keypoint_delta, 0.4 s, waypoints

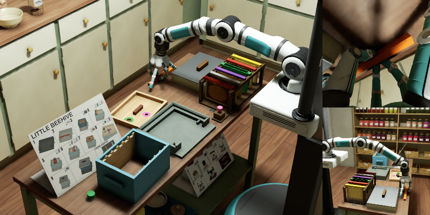R -13 1480 2343, -9 99 7, -79 -12 60, 21, tips 0 -18 147, 113 -36 129, 11 15 147, -11 15 147, -112 -37 130. Base. Camera 1488, 0 58 81, 100 0 0

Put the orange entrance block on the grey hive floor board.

R500499500483497513516502487t500521487i493502506m488484489r512484489l507503506
